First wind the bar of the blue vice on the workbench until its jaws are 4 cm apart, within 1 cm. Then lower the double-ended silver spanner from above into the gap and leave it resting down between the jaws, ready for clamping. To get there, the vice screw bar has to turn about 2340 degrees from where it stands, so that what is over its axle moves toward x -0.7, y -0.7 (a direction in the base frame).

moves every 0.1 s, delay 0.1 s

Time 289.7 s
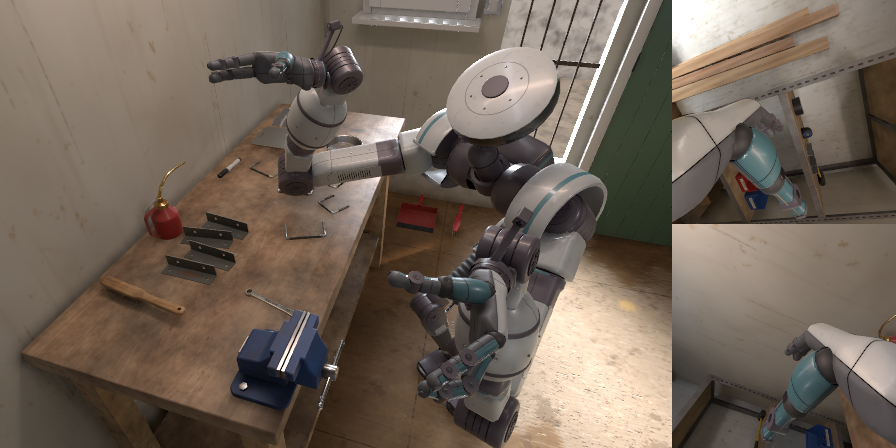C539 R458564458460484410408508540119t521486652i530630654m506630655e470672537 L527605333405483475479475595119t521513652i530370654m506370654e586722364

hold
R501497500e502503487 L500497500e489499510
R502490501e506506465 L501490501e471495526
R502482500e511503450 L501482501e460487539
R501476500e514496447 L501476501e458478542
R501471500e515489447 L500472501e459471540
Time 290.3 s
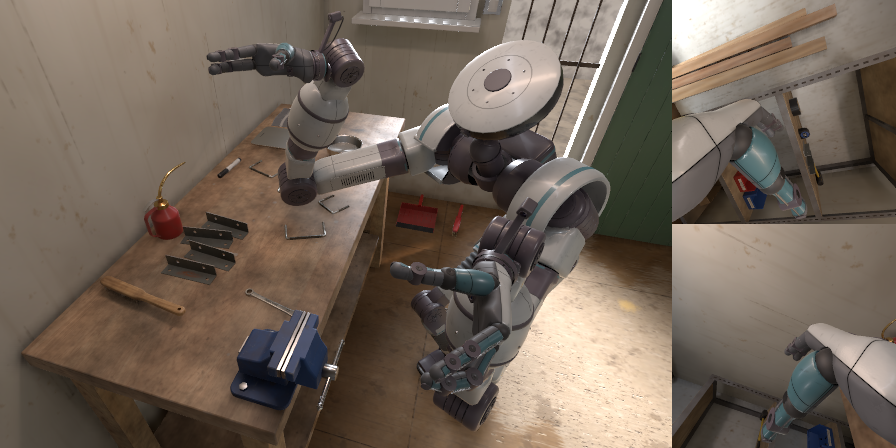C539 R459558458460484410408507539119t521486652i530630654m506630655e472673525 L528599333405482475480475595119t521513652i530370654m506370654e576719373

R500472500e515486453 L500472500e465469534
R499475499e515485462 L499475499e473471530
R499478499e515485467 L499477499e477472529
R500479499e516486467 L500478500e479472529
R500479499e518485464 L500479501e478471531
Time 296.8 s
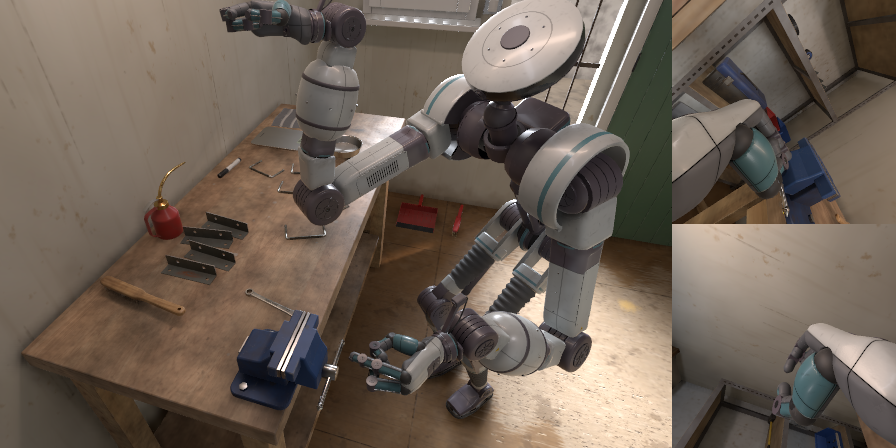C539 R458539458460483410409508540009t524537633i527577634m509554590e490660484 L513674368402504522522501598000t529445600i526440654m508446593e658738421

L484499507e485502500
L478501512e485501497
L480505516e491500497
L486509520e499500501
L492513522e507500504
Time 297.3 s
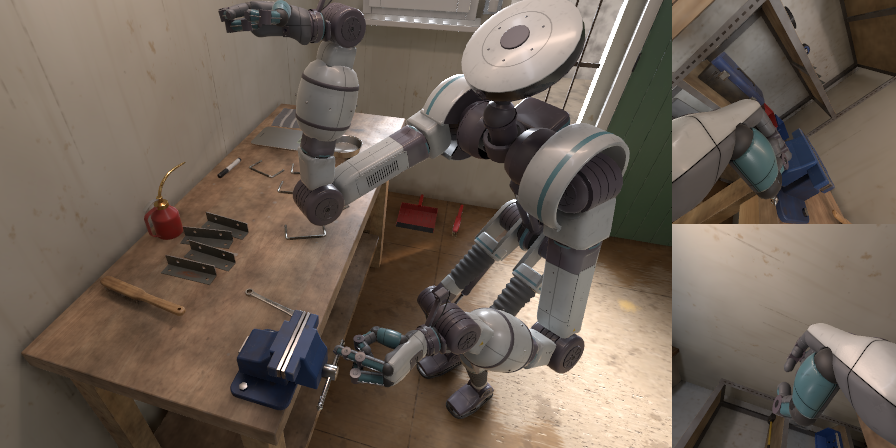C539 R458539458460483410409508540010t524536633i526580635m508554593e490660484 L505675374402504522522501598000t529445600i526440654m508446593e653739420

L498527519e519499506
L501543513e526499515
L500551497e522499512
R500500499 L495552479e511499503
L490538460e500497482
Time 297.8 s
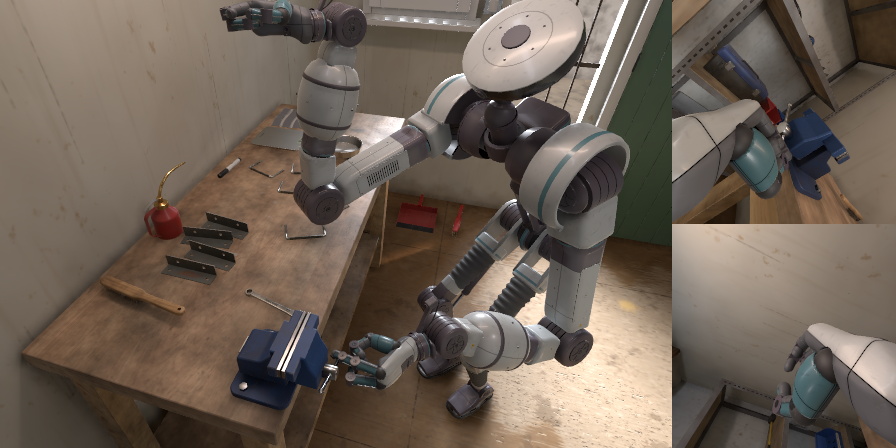C539 R458539458460483410409508540010t524536633i526580635m508554593e490661484 L503694377402504522522502598000t529445600i527444652m508446593e661739425

L486519449i499498501e491494462
L486494448e486491451
L488472453i499493502
L493454470i499493502
L498444490i499494502
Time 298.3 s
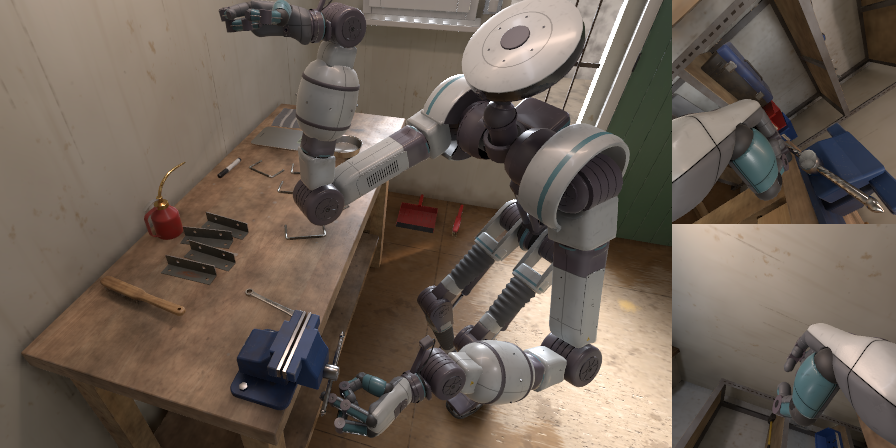C539 R458539457460483410409508540010t524536633i526580635m508554593e490660484 L497693357403504522522501598000t529447600i526443653m508446593e657736408

L505447514i499494502e488498490
L511455533i499495502e493503507
L515477547i500499500e502509528
L516498552i500501500e510512544
L514522546i501508498e520511550
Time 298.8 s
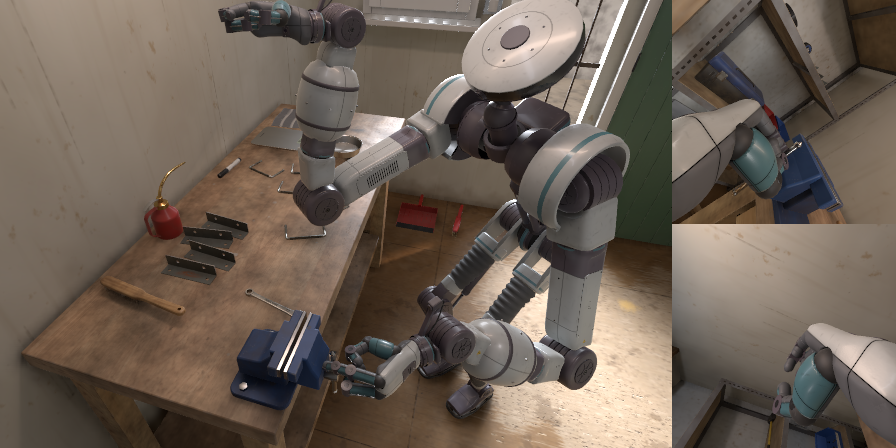C539 R458539457460483410409508540010t524536633i526580635m508554593e490660484 L502674369402504521521501598000t529445600i524430656m508446593e653735406

L510542535i501510498e526508549
L504553514i502512497e525503533
L498557492501501500500i502513496
L491546470i501509497
L488530454i500503499
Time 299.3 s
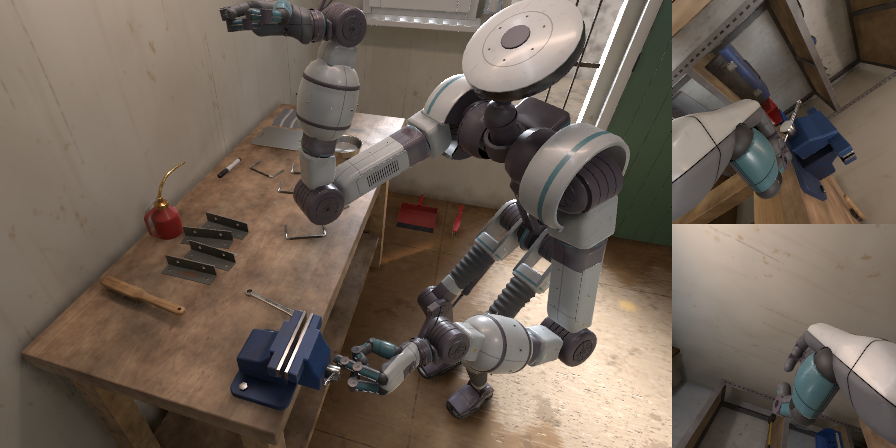C539 R458539458460483410409508540010t524536633i526580635m508554593e490660484 L504694377402503522522502598000t529445600i527445652m508446593e662738425

L486506448i499499500
L487485448i499496502
L490464461e485487450
L495449478i498491504e485488459
L501446503i498493503e487493478
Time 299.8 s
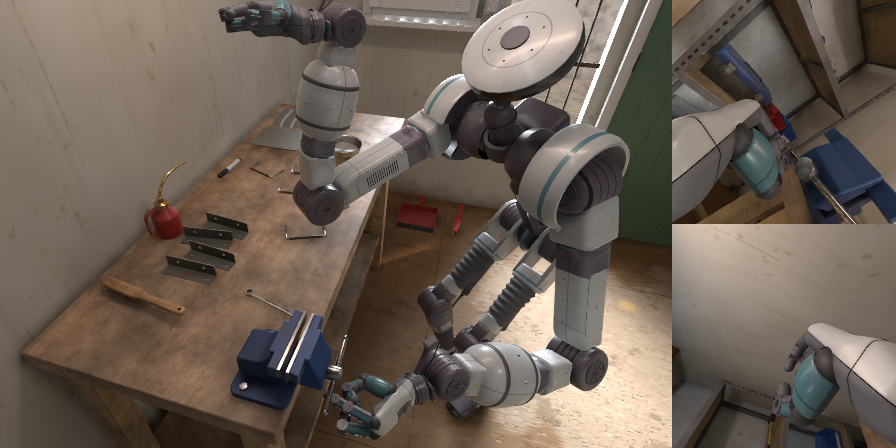C539 R458539457460483410409508540010t524536633i526580635m508554593e490660484 L499690356403503522522501597000t529447600i527447651m508446593e658734405

L507449524i498492503e489500497
L513467541i499495501e497507518
L516487550e505512535
L515512549i499500500e515513547
L513533541i501508498e523510552
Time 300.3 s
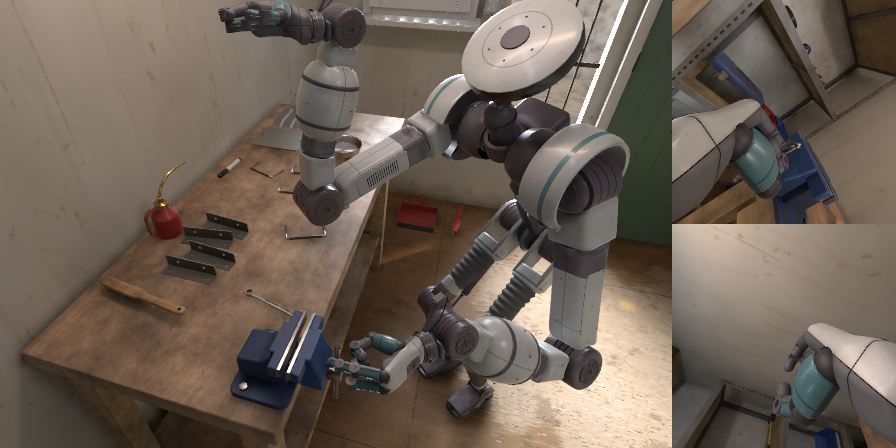C539 R458539457460483410409508540010t524536633i526580635m508554593e490660484 L504674371402504522522501598000t529445600i524426657m508446593e656735406

L507550524i501513497e526506543
L501560504
L494555481i501513496
L489543461i501506498
L486519450i501506498
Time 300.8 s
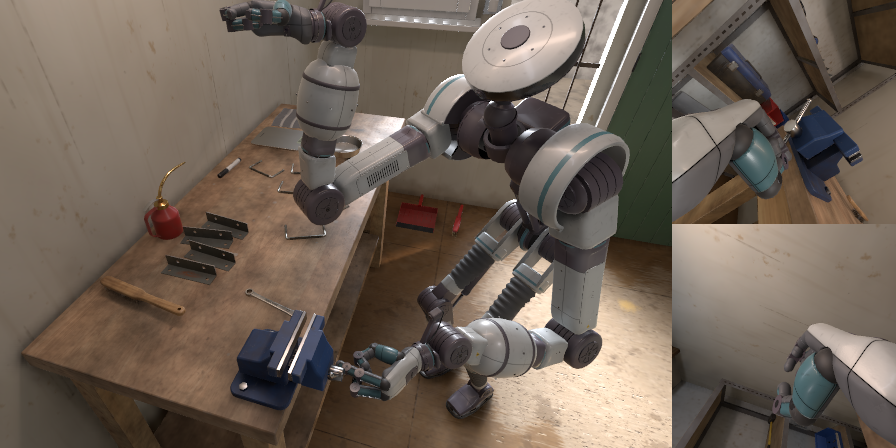C539 R458539458460483410409508540010t524536633i526580635m508554593e490660484 L505696375402503522522502598000t529445600i527444652m508446593e665738423

L486497447
L488474455i499497501e487486446
L492456467e487485450
L498448489i499496501e488489467
L505446512e489495486
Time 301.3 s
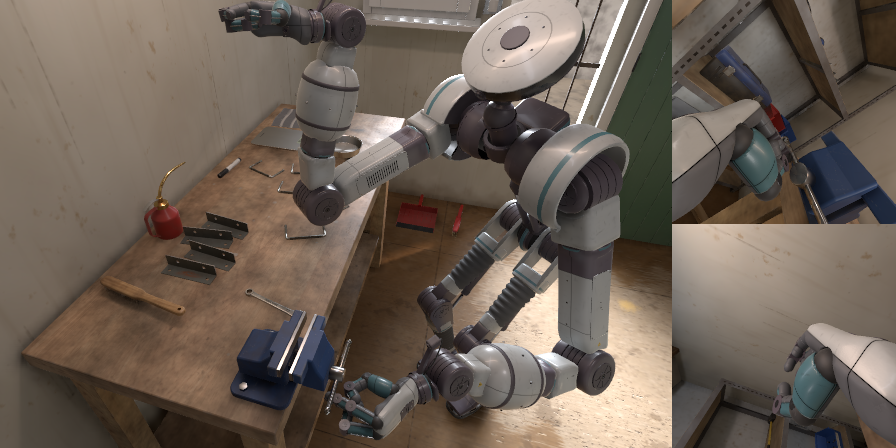C539 R458539457460483410409508540010t524536633i526580635m508554593e490660484 L500688355403504522522501597000t529448601i526444652m508446593e660732400

L511458533i499498500e494503507
L515475547i499497500e500510525
L516500551i499498500e510514541
L514522548e519513551
L510541533i500503499e524509549
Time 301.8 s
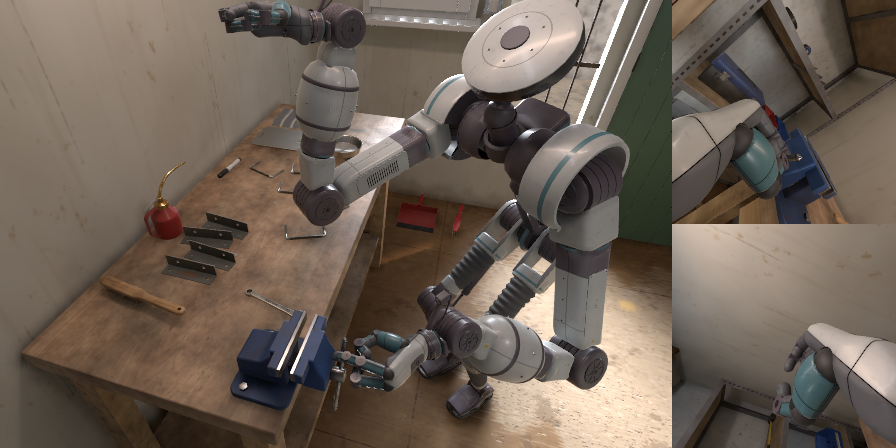C539 R458539457460483410409508540010t524536633i526580635m508554593e490660484 L506675373402504522522501598000t529446600i525435655m508446593e659734406

L505553516i500505498e524504538
L498555492i500504498e517500516
L493550471i500502499
L489532455
L486513447i499500500
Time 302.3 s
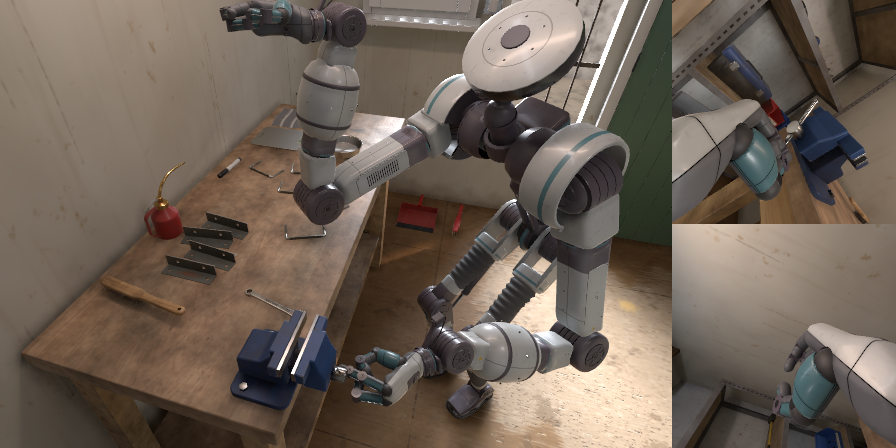C539 R458539458460483410409508540010t524536633i526580635m508554593e490660484 L506697372403503522522502598000t529447600i526444652m508446593e667736419

L489500458
L494499477i499499500
Li499498501
hold
Li500498501
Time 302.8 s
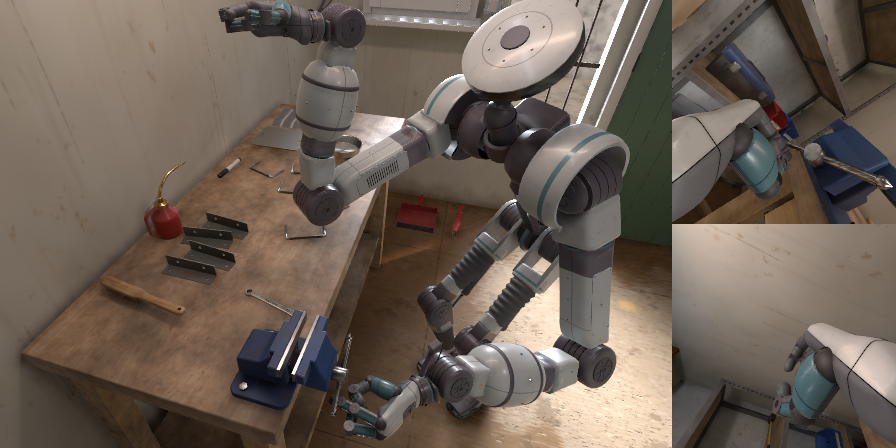C539 R458539458460483410409508540010t524536633i526580635m508554593e490660484 L502698359403503522522501597000t529446600i526441653m508446593e664733406

hold
L500502499
hold
L500501500
hold
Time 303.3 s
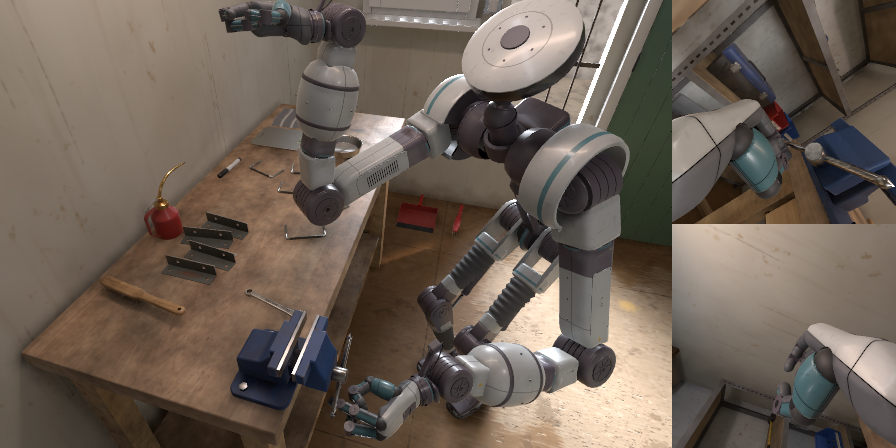C539 R458539458460483410409508540010t524536633i526580635m508554593e490660484 L502698359403504522522501598000t529445600i526440654m508446593e664734406

hold
L497481489e496493479
L495460480
L498445488i500498501
L504445508
L510456530i499499500e496501500
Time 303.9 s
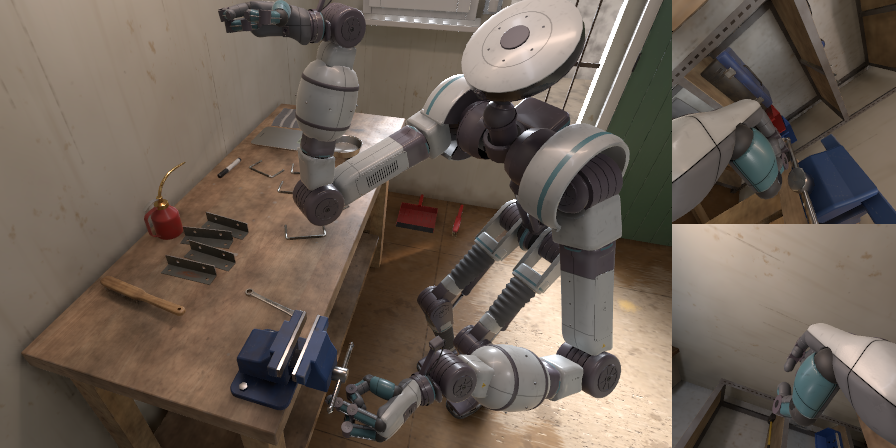C539 R458539457460483410409508540010t524536633i526580635m508554593e490660484 L501686354403504522522501598000t529445600i526441653m508446593e661730397

L514470544e501508518
L516495551i500503499e509513537
L515517550e517514549
L511538538e523511551
L506552522i501508498e524506543
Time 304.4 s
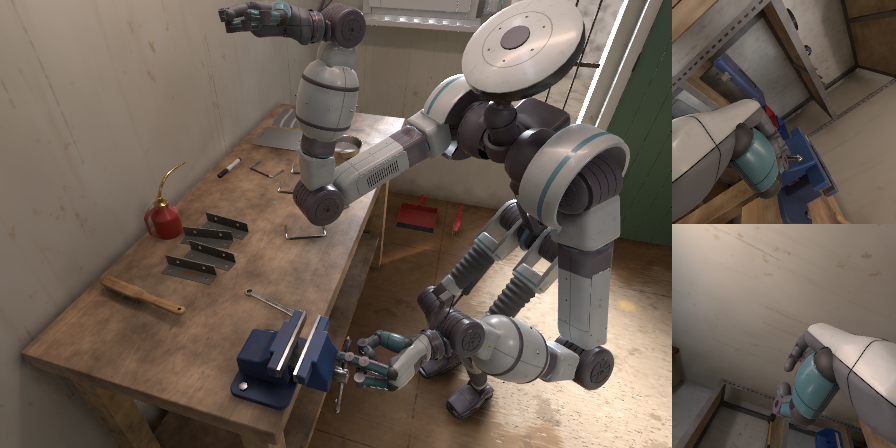C539 R458539457460483410409508540010t524536633i526580635m508554593e490660484 L508676373402504521521501598000t529445600i525434655m508446593e663734408

L499556498i501509497
L494552476i501507498
L489535458i500503499
L487517449i499497501
L486492449i499498501
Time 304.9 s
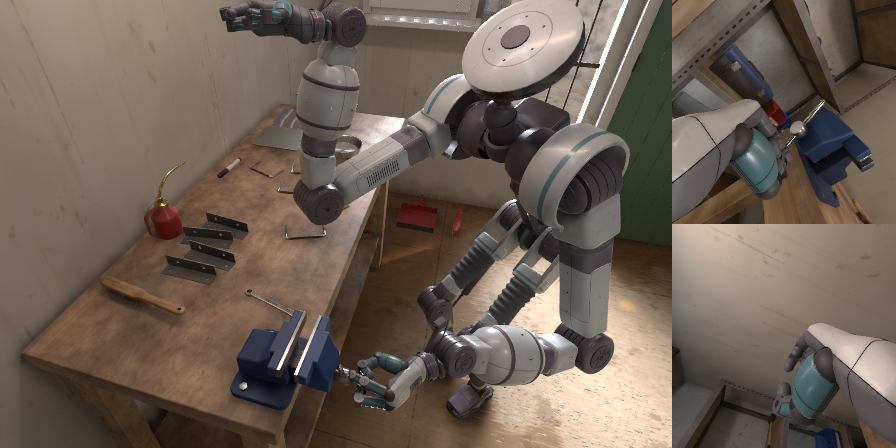C539 R458539458460483410409508540010t524536633i526580635m508554593e490660484 L506698368403503522522502597000t529447600i527447651m508446593e668734411

L489471456e487484446
L493454474i500498501e489484453
L499447495i499495502e490488468
L506451519i499494502e493497490
L512462537i499497501e497505508
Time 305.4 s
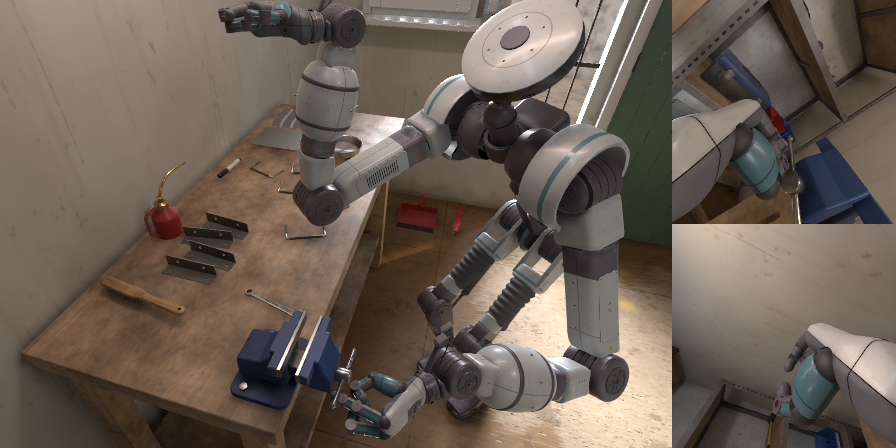C539 R458539457460483410409508540010t524536633i526580635m508554593e490660484 L503681355403504522522501597000t529446600i526440654m508446593e663728393

L515484548e504512529
L515504552e511515544
L513529544i501504499e520513552
L509547531i502511497e524510550
L502557509i502513496e521505535
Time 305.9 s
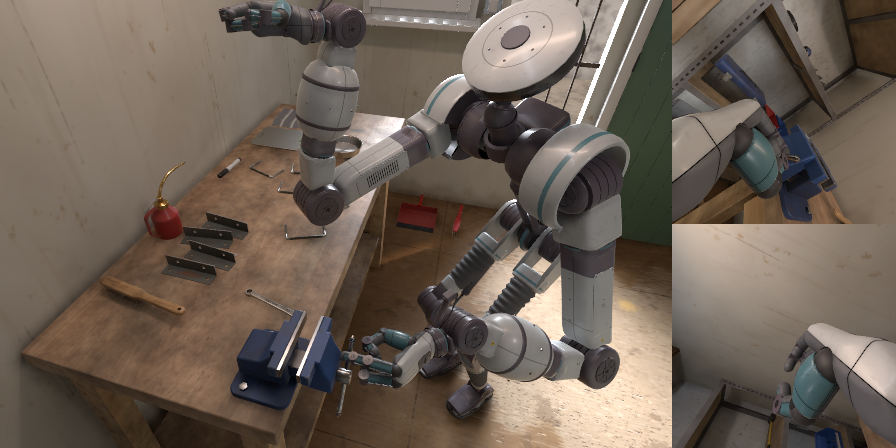C539 R458539457460483410409508540010t524536633i526580635m508554593e490660484 L510677374402503521522502598000t529445600i524430656m508446593e666733408

L496558488i501513496e513501516
L491545466i500506498e503496490
L488528453i500502499e495493469
L486504448i499498501
L487483451i499497501
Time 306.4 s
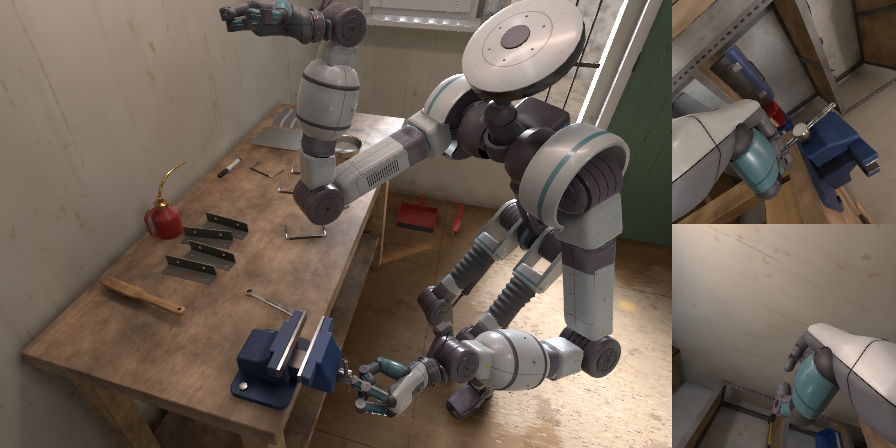C539 R458539458460483410409508540010t524536633i526580635m508554593e490660484 L508698367403503522522502597000t529447600i527449650m508446593e670733411

L491461465
L496450482i499494503e489484459
L503449507i498493503e493490477
L509454527i498494502e496498495
L514473544i499496501e501508518
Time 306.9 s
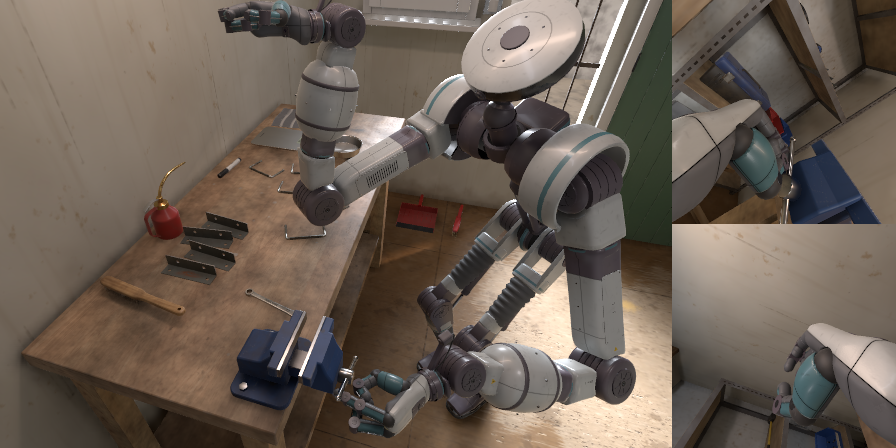C539 R458539457460483410409508540010t524536633i526580635m508554593e490660484 L505681354403504522522501597000t529446600i526442653m508446593e665727391

L516493552e508514535
L515518549i500501500e516516548
L511537540e521514553
L505551520e521508545
L500558500e517503529
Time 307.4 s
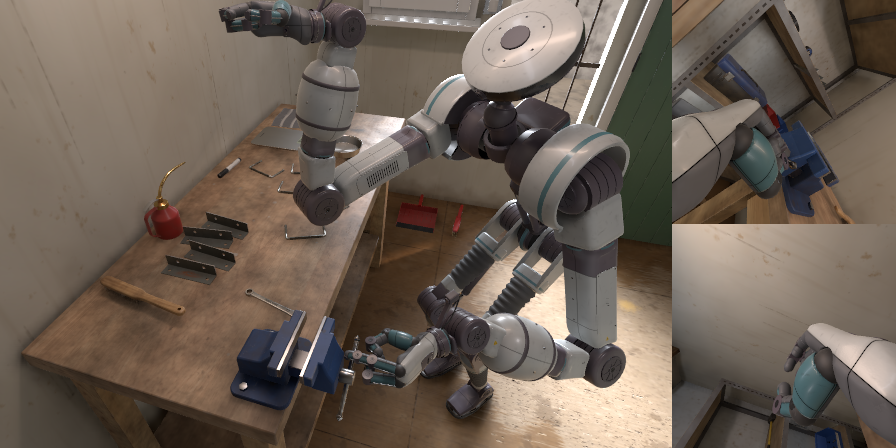C539 R458539458460483410409508540010t524536633i526580635m508554593e490660484 L512680376402503521521501598000t529445600i525432656m508446593e670733408

L494553476i500506498
L489541459i500505498
L486517448
L486497448
L489480458i499500500e489484452
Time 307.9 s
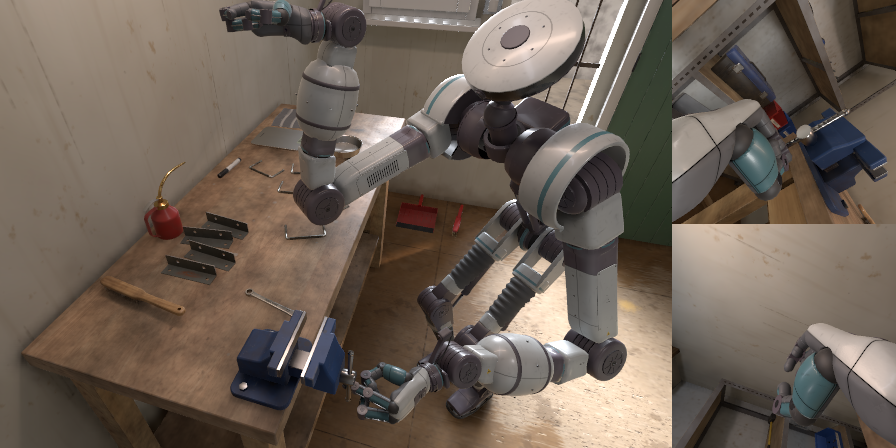C539 R458539458460483410409508540010t524536633i526580635m508554593e490660484 L509699365403503522522501597000t529447600i527445652m508446593e672732408

L496476471
L512483483i499499500
L527491487i499497501
L535485486
L535473484
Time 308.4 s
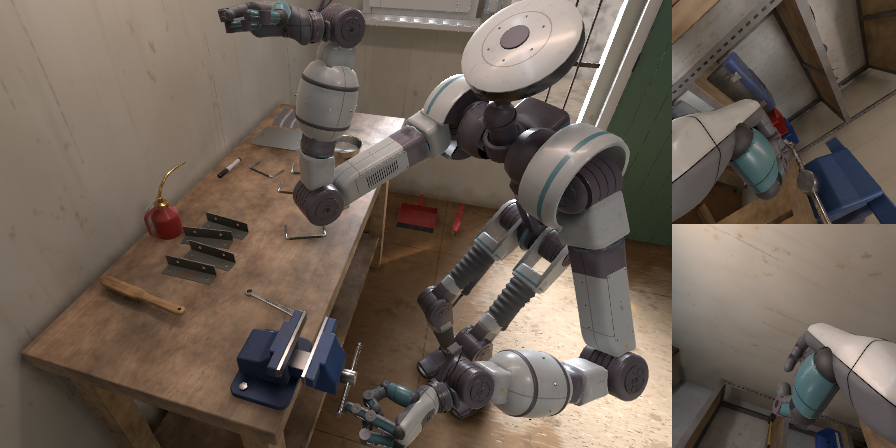C539 R458539458460483410409508540010t524536633i526580635m508554593e490660484 L511690350403504522522501598000t529447600i526442653m508446593e675725392

L532466482e532471474
L528465483e530470473
L524469486e524473478
L519475489e519479485
L510486494e510488492
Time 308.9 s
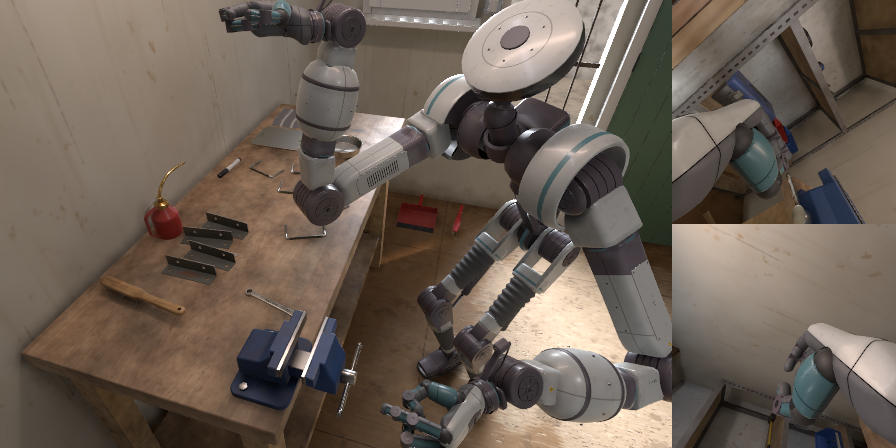C539 R458539458460483410409508540010t524536633i526580635m508554593e490660484 L527674342403504522522501598000t529446600i526440654m508446593e691711380

L503495498
hold
hold
hold
hold
hold
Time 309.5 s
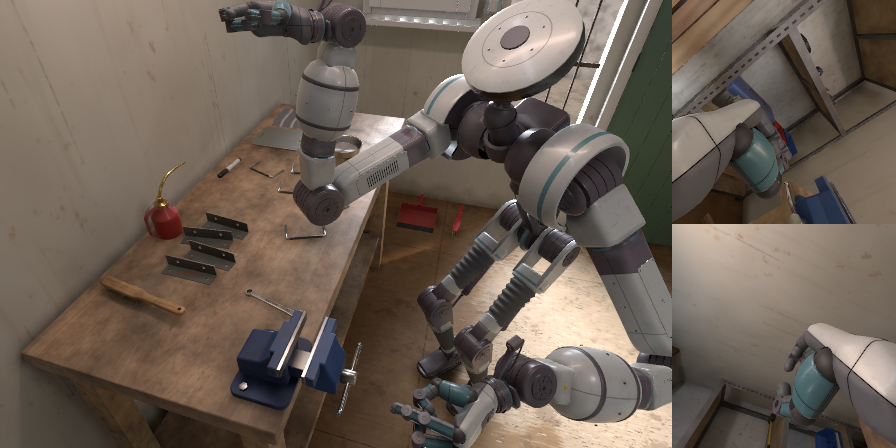C539 R458539458460483410409508540010t524536633i526580635m508554593e490660484 L530671340403504522522501598000t529446600i526440654m508446593e693707378

L500499500
hold
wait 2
R500500499
R501500496502499501500
R502499490505498503500
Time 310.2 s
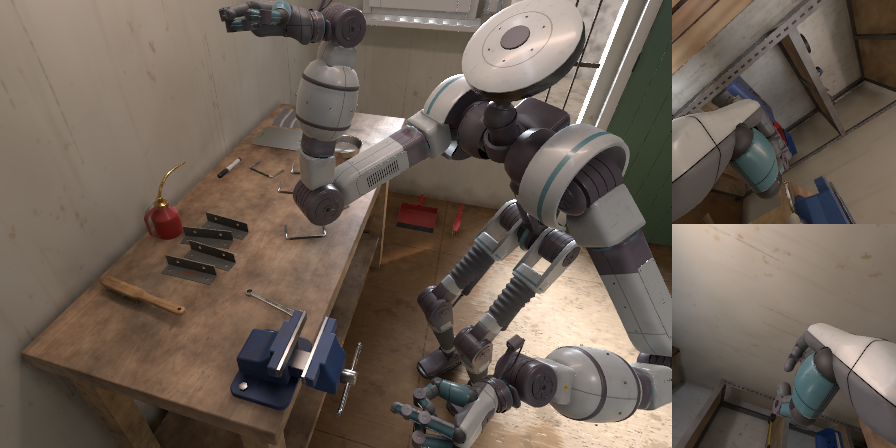C539 R458539457460483410409508540010t524536633i526580635m508554593e490660484 L530670340403504522522501598000t529446600i526440654m508446593e693707378

R504499482509496506500e494498510
R505500474513494509500e492498515
R506502467516493511500e491498518
R508505461519491513500e490497520
R509511455522489514500e489497523
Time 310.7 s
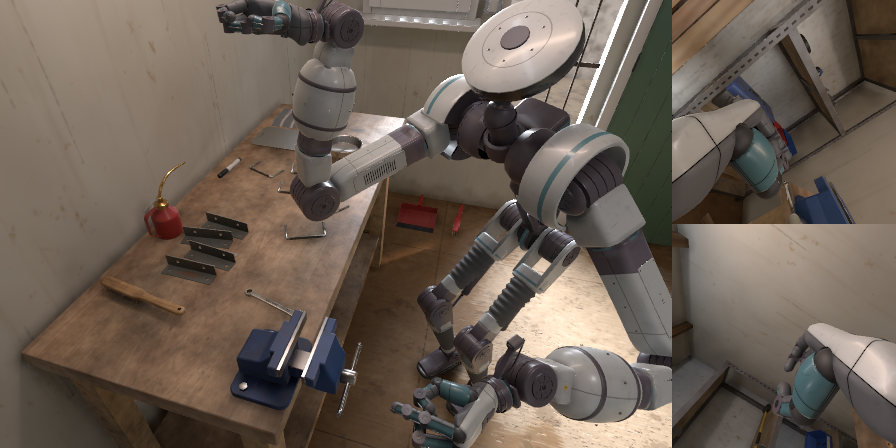C539 R461539444469499405406487531011t524536633i526580635m508554593e486659492 L530670340403504522522501598000t529446600i526440654m508446593e693707378

R509518452525487515500e488496526
R508526450526485516500e488496529
R507534450527484517500e487496534
R505543452528482517500e487495538
R503551457528481516500e487493540
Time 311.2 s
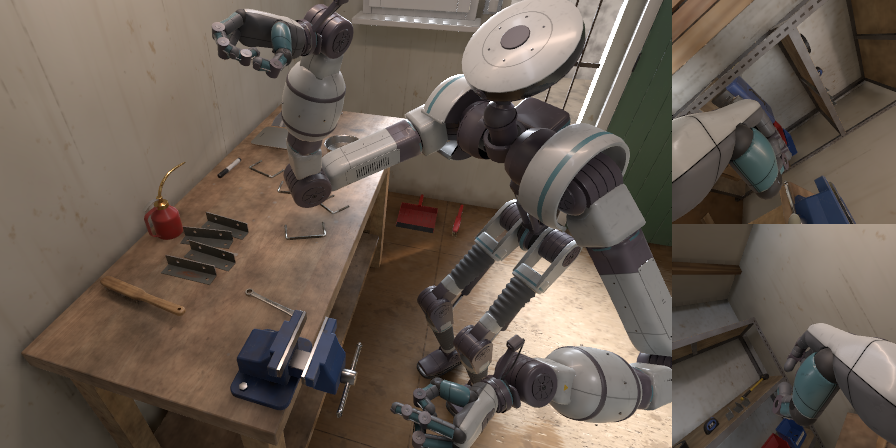C539 R465551421485533407410456499011t524536633i526580635m508554593e481657503 L530670340403504522522501598000t529446600i526440654m508446593e693707378

R499559463527479514500e488492543
R495566469526479512500e490493544
R491571477524478510500e492493544
R489577485522479507500e493493545
R486580493519480503500e494490547
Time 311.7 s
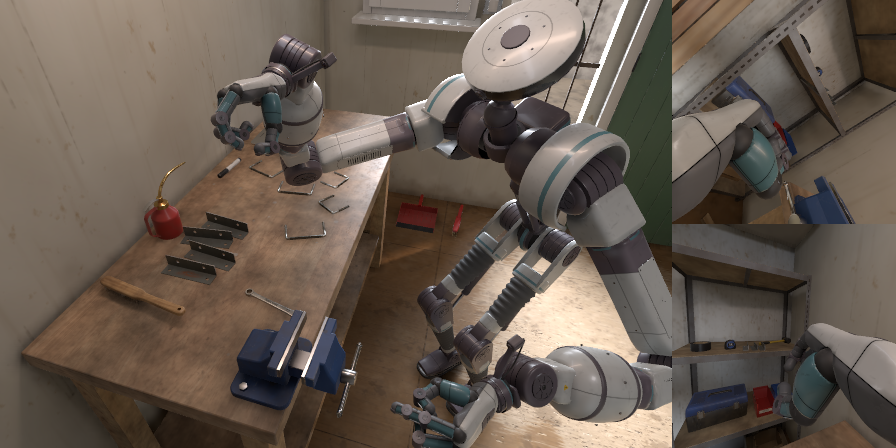C539 R465588403502574433435450443011t524536633i526580635m508554593e475652529 L530670340403504522522501598000t529446600i526440654m508446593e693707378

R483583500517481499500e496489546
R481584507515484496500e499491543
R480585513513487493500e500491539
R480581518511490491500e501491538
R480577522509493490500e502491535
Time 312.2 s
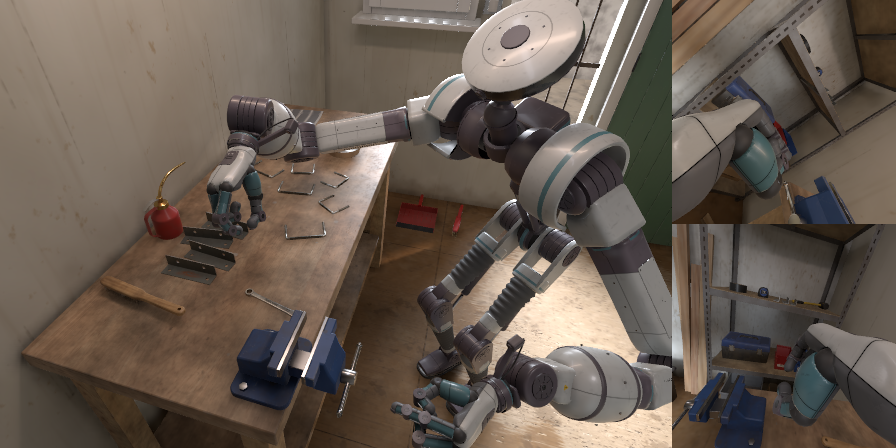C539 R458628405519589458453471417011t524536633i526580635m508554593e474648547 L530670340403504522522501598000t529446600i526440654m508446593e693707378

R480570526508496490500e503492532
R479565530507498490500e504493530
R479559532505500490500e504494527
R480552532504501491500e505494526
R482546531503502493500e504494522
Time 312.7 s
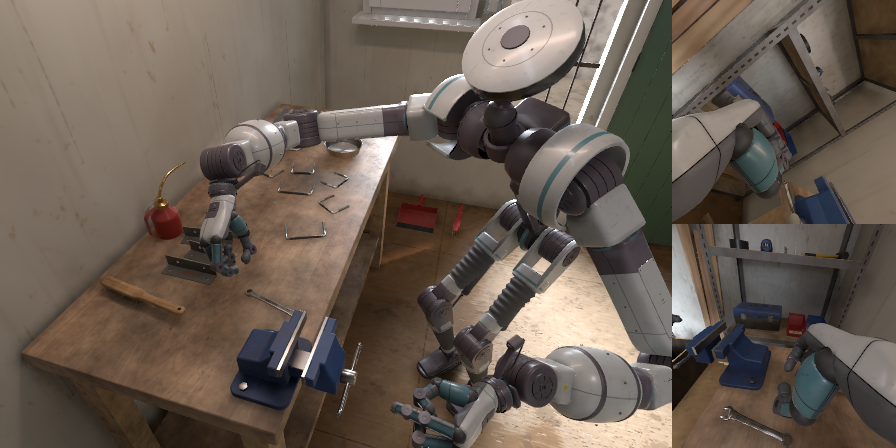C539 R448663419538588471455490411011t524536633i526580635m508554593e476644563 L530670340403504522522501598000t529446600i526440654m508446593e693707378

R483539528502503494500e504495519
R486532525502503495500e504496517
R488525522501502496500e503497513
R491519517501502497500e503497511
R494513511e502498506
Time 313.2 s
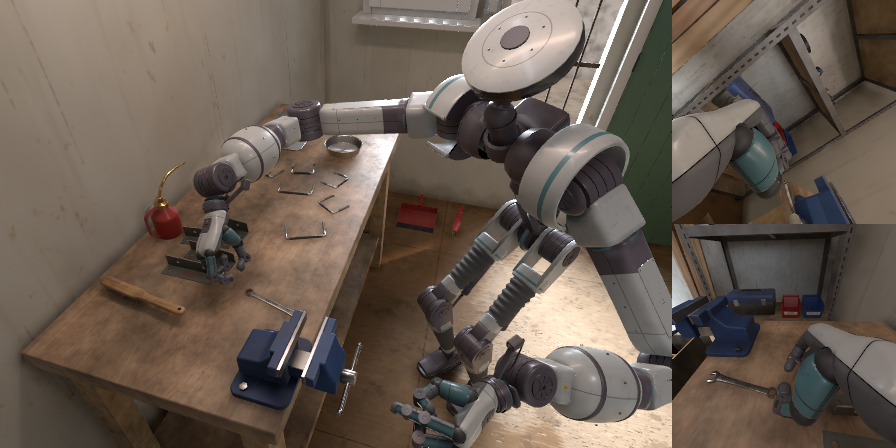C539 R440683433546584473451498413011t524536633i526580635m508554593e478642573 L530670340403504522522501598000t529446600i526440654m508446593e693707378

R497506505
hold
hold
hold
R511504493
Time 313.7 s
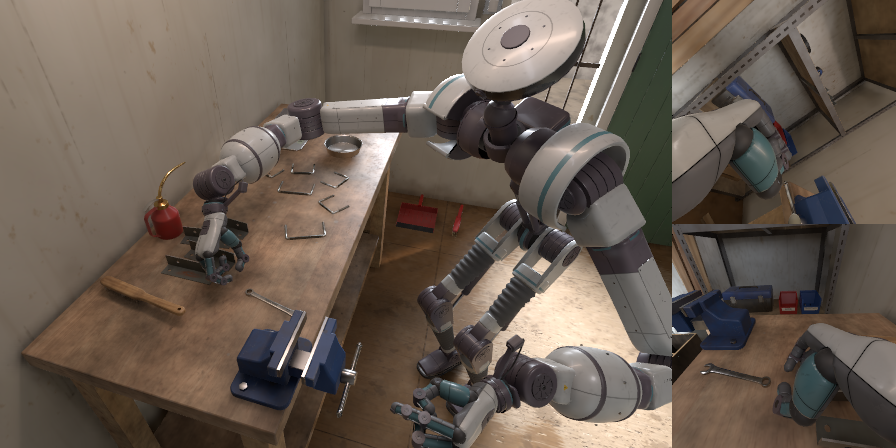C539 R438686436547584473450500413011t524536633i526580635m508554593e479642574 L530670340403504522522501598000t529446600i526440654m508446593e693707378

R522508485
R529511480
R529511479500501500500e498501494
R525514483e498501494
R519515487
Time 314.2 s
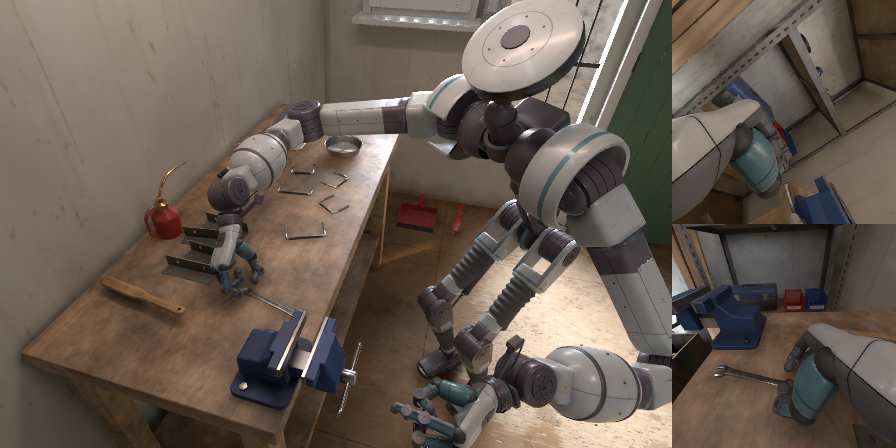C539 R451692427547584473449500414011t524536633i526580635m508554593e478643572 L530670340403504522522501598000t529446600i526440654m508446593e693707378

R511515492
R506513496
R502508499
Rt500502500i500498500
Rt500504501i501495500
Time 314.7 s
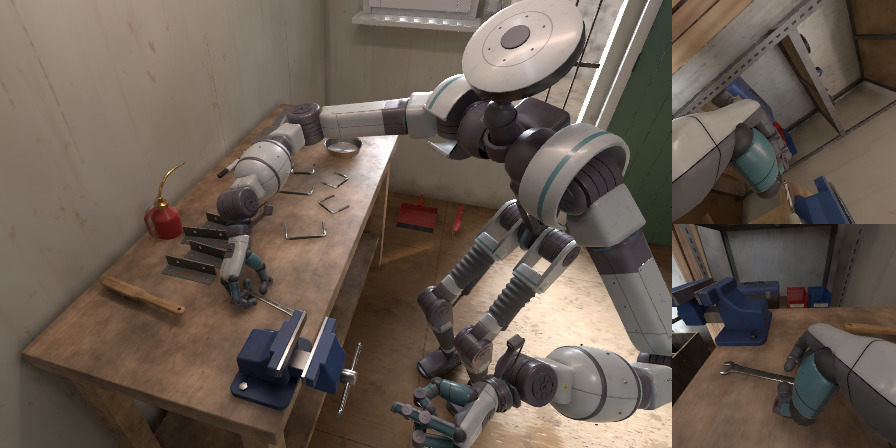C539 R454696425547584472449500414010t525537632i526580635m508554593e478645571 L530670340403504522522501598000t529446600i526440654m508446593e693707378

hold
Ri500495500
Rt499502500i500495500
Rt499502500i500495500
Rt499503500i501495500
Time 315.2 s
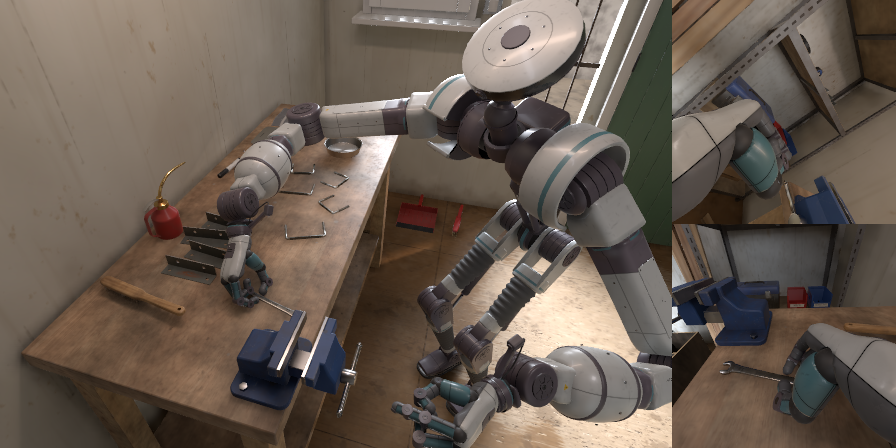C539 R454696425547584472449500414003t525540633i527573635m508554592e478645571 L530670340403504522522501598000t529446600i526440654m508446593e693707378

Rt499503500i501495500
Rt499504500i501495500
Rt499499501i500499500
Rt499501500i500498499m500500499
Rt499502499i500497498m500500496
hold
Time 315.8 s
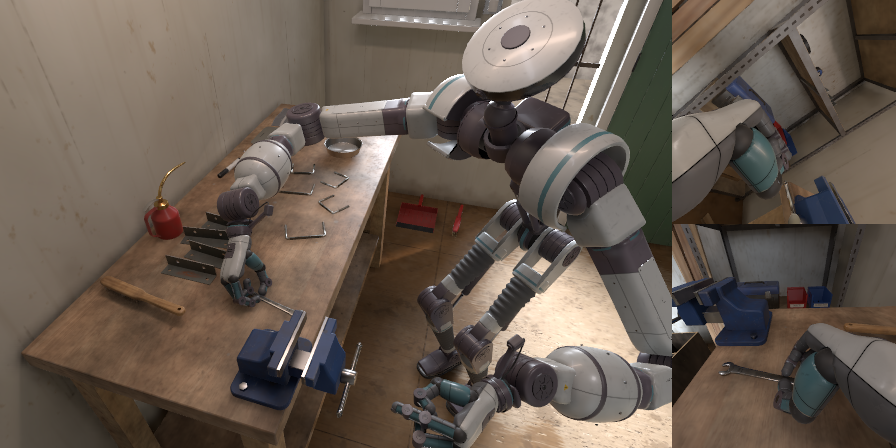C539 R454696425547584472449500414000t525542633i528569636m508554592e478645571 L530670340403504522522501598000t529446600i526440654m508446593e693707378

Rt499504499i500496498m500500496
Ri501496498m500500496
hold
Rm500500496
R500504500500500499500
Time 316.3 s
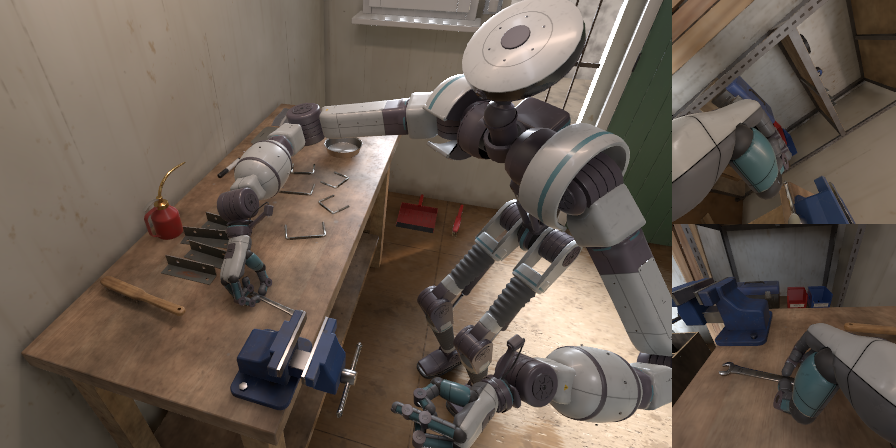C539 R454696425547584472449500414000t525542633i527569635m508554586e478645571 L530670340403504522522501598000t529446600i526440654m508446593e693707378

R500501500498500495500m500500496
R500498500495500491500
R499492500493500489500m500500496
R499486501493500489500
R500479501494500490500t501503499i500497499m500501499
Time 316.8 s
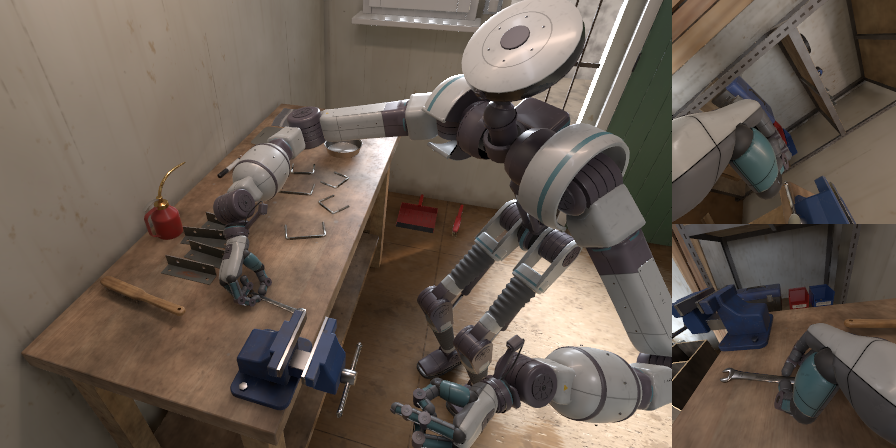C539 R455694424555577468449500414000t524542633i528569635m508554581e479649571 L530670340403504522522501598000t529446600i526440654m508446593e693707378

R500474500496500492500m500501501e500497501
R498465500e498488502
R496457500t501504498i501496498e496482500
R496451499e495479499
R497449498499501500500m500500499e495477499
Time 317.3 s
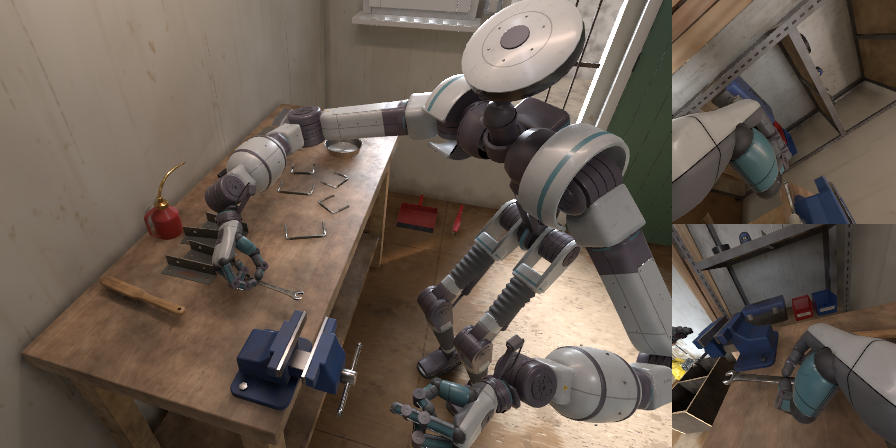C539 R454676425563569464449501414000t524542633i527569636m508556580e478644572 L530670340403504522522501598000t529446600i526440654m508446593e693707378

R501459496499506499500
R505471495500513499500
R510483493500517500500m500500499
R513487491500518500500
R516492489500519500500
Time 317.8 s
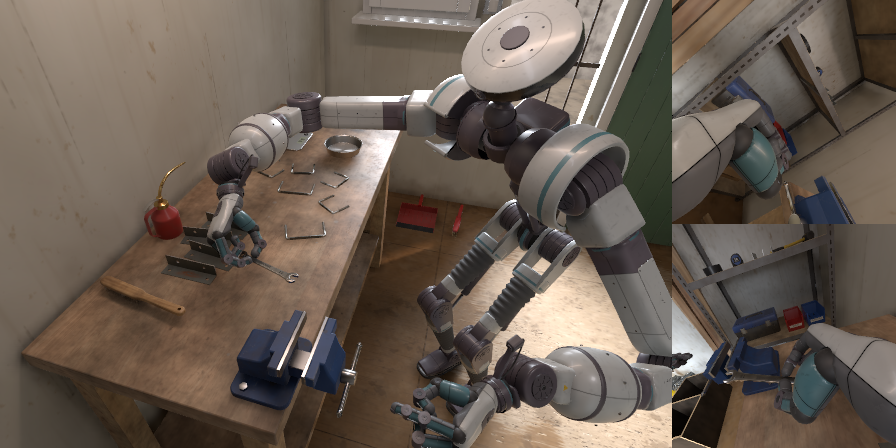C539 R455660422557568454437501423000t525542633i527569636m509556579e478635576 L530670340403504522522501598000t529446600i526440654m508446593e693707378

R517495489500519500500
R519499489499519500500
R519500488499519500500e499503496
R518501487500519500500e497512489
R517501487500519500500
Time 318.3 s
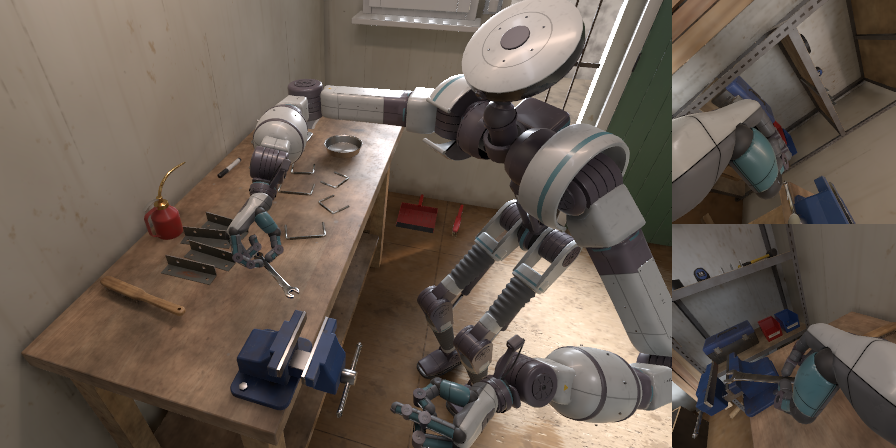C539 R464658416538568437415501448000t525542633i527569636m509556579e478628578 L530670340403504522522501598000t529446600i526440654m508446593e693707378

R518501487500520500500
R518501487499520500500
R518501486499520500500
R518502486500519500500e492509462
R518502486501519500500e492505457
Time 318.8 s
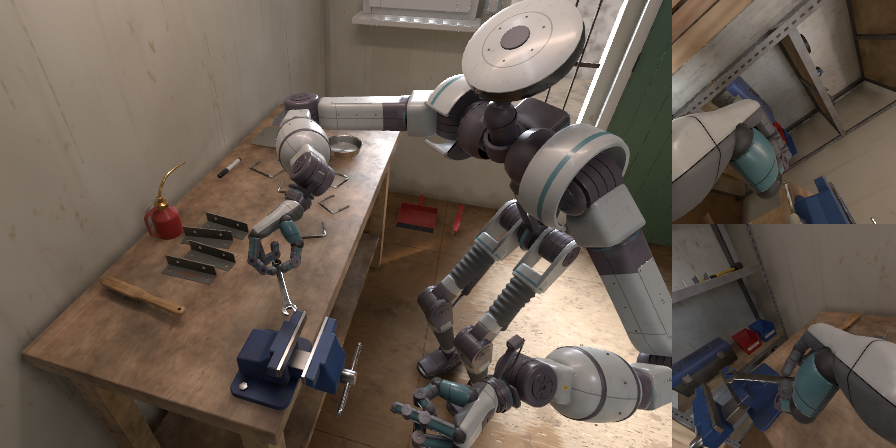C539 R473658408512567427401500484000t525542633i527569636m509556579e475636564 L530670340403504522522501598000t529446600i526440654m508446593e693707378

R518501486501519500500e493505452
R518502485500520500500e494506447
R518503485500520500500
R518503485501520500500 L500500500
R519503485501519500500
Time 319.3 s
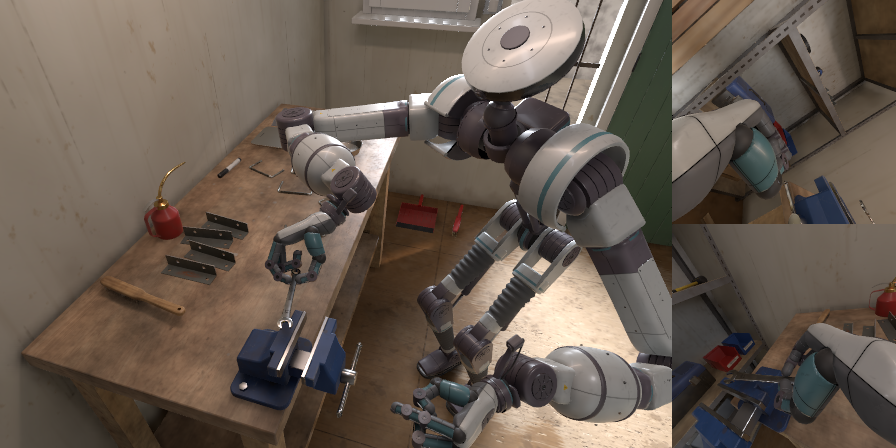C539 R480658401490566426401501514000t525542633i527569636m509556579e472638544 L530670340403504522522501598000t529446600i526440654m508446593e693707378

R521503483501513500500e504502446
R523502481501507500500e505500455
R519501484e505501467
R514502489e504501478
R507502494
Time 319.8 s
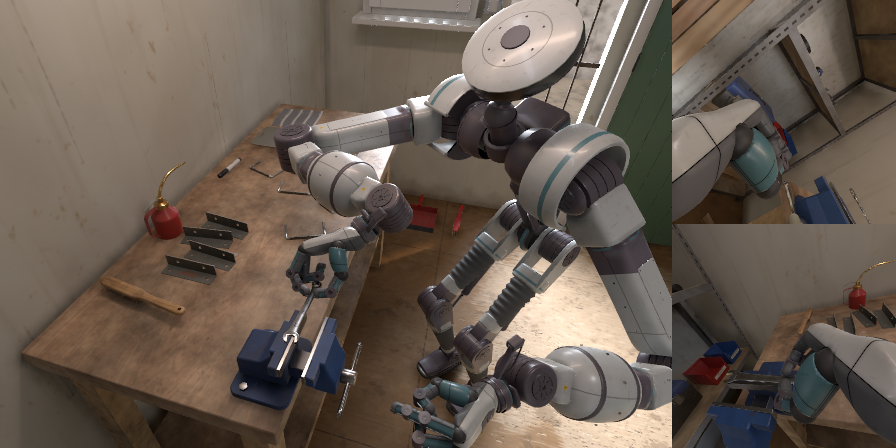C539 R490659393475566429406500533000t525542633i527569636m509556579e474640520 L530670340403504522522501598000t529446600i526440654m508446593e693707378

hold
hold
hold
hold
R501505500503500499500
R502511499505499498500
